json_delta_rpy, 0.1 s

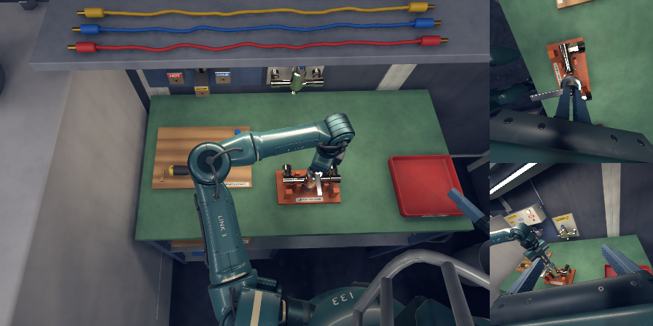R 393 -202 386, 79 54 -29, 53 -84 -12, 110. L 471 94 183, 0 -1 -100, 97 -22 1, 8. Base. Camera 88 240 994, 40 7 -91, 19 -98 1

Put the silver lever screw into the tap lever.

{"left": {"position": {"x": -0.1, "y": 0.2, "z": -0.4}, "grip": 0.05}}
